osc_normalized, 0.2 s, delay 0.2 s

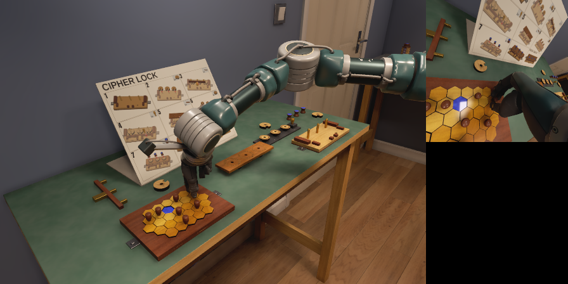R 653 -126 34, -3 2 -100, 19 -98 -3, 9, tips 15 33 125, 24 57 125, 6 57 126, -10 40 64, -21 39 58. Base. Camera 583 483 461, 2 -90 -44, -100 -1 -3

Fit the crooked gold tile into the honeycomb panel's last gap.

[0.000, 0.000, 0.000, 0.000, 0.000, 0.000, 0.50, -0.001, -0.047, 0.000, 0.000, 0.048, -0.001, 0.000, 0.048, -0.001, 0.000, 0.000, 0.008, 0.000, 0.000, 0.000, 0.000, 0.000, 0.000]
